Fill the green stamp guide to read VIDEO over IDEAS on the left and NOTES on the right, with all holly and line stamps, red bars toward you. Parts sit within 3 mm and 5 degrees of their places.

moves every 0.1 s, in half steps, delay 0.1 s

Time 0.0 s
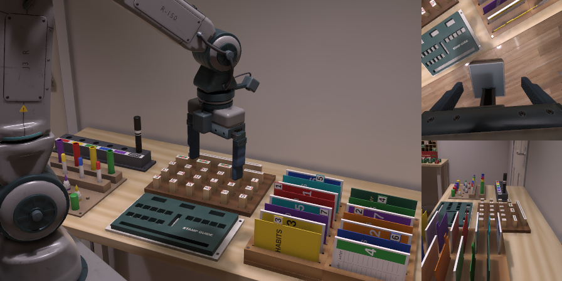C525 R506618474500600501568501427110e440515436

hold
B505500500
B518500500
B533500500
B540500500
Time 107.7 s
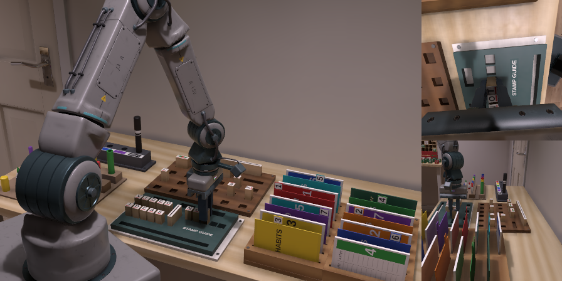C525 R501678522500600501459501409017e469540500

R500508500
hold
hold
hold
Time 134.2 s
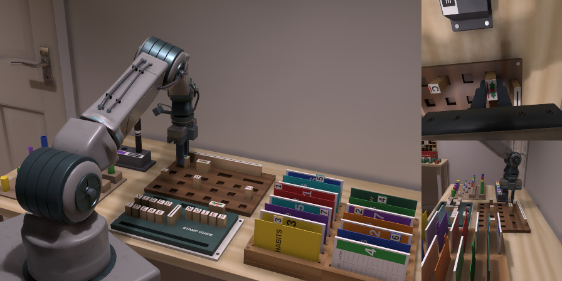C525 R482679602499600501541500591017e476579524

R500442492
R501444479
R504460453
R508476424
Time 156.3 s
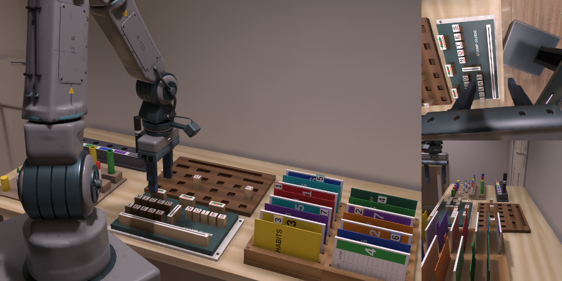C525 R475647509500600501460501408060e444517466

hold
hold
hold
hold
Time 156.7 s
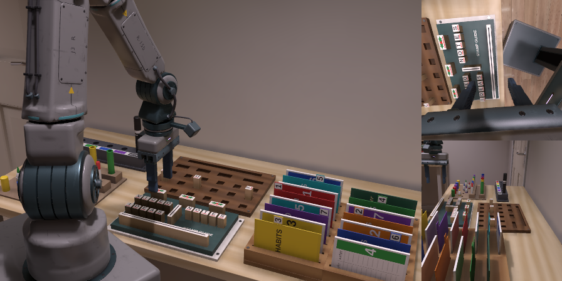C525 R475647509500600501460501408060e444517466

done
